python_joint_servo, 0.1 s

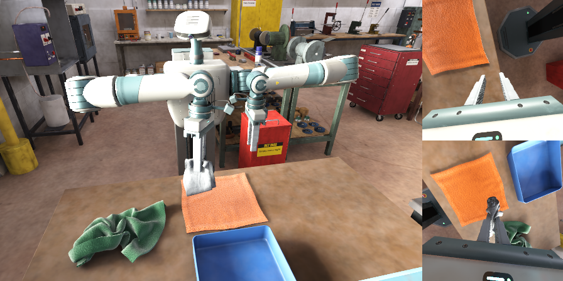R joints 105 24 -88 104 -82 97 20, 581 -71 1044, 12 -6 -99, 86 -49 14, 11. L joints 112 43 -97 138 107 -84 -1, 399 172 992, 0 0 -100, -100 8 0, 40. Torso joints 643. Base. Camera 1228 -156 1499, -86 16 -49, 19 98 0
right.servo_j([1.835, 0.413, -1.529, 1.808, -1.433, 1.696, 0.347])
right.gripper.move(0.011)
left.servo_j([1.954, 0.749, -1.690, 2.413, 1.862, -1.464, -0.021])
left.gripper.move(0.040)
torso.move(0.643)
base.move(0.000, 0.000, 0.000)

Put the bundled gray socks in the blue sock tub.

right.servo_j([1.824, 0.372, -1.543, 1.702, -1.516, 1.675, 0.197])
right.gripper.move(0.000)
left.servo_j([1.953, 0.750, -1.690, 2.412, 1.861, -1.465, -0.023])
base.move(0.000, 0.000, -0.001)
